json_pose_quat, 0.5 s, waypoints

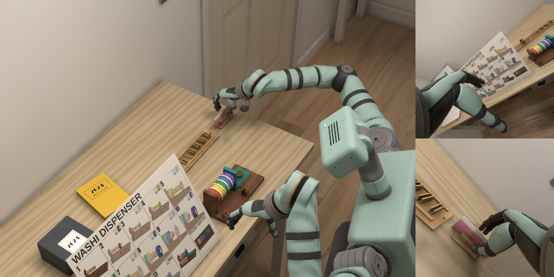R 686 -351 51, 15 -4 -99, 96 -24 15, 28, tips 12 19 104, 20 59 105, 6 60 105. L 404 299 317, 0 0 -100, -100 0 0, 81, tips 13 10 103, 18 -89 104, 3 -90 105. Base. Camera 183 1222 1533, 24 -67 -70, -95 -32 -1
{"right": {"position": [0.686, -0.351, 0.051], "rotation": [0.059, 0.786, 0.613, 0.047], "gripper": 0.028, "thumb": [0.012, 0.019, 0.104], "index": [0.020, 0.059, 0.105], "middle": [0.006, 0.060, 0.105]}, "left": {"position": [0.404, 0.299, 0.317], "rotation": [0.001, 0.707, -0.707, 0.000], "gripper": 0.081, "thumb": [0.013, 0.010, 0.103], "index": [0.018, -0.089, 0.104], "middle": [0.003, -0.090, 0.105]}, "base": [0.000, 0.000, 0.000]}

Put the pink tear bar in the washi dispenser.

{"right": {"position": [0.686, -0.350, 0.053], "gripper": 0.018, "thumb": [0.012, 0.024, 0.104], "index": [0.020, 0.054, 0.105], "middle": [0.006, 0.054, 0.105]}}
